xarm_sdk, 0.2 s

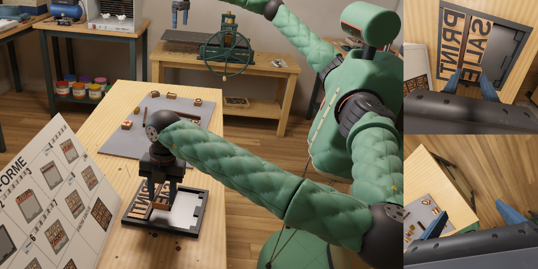R 857 -498 300, 0 0 -100, -22 -98 0, 110. L 638 584 66, 0 0 -100, -100 -1 0, 44. Base. Camera 456 1272 652, 11 -87 -48, -98 -17 8
right.set_servo_cartesian([856.9, -498.2, 300.4, 179.9, 0.2, -12.8])
right.set_gripper_position(850)
left.set_servo_cartesian([637.9, 583.7, 65.9, -179.9, 0.1, -89.4])
left.set_gripper_position(337)
base.move(0.0, 0.0, 0.0)

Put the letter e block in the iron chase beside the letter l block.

right.set_servo_cartesian([856.8, -498.1, 300.5, 179.9, 0.1, -12.8])
left.set_servo_cartesian([638.1, 583.9, 56.1, -179.9, 0.1, -89.4])
left.set_gripper_position(284)
base.move(0.1, 0.0, 0.0)
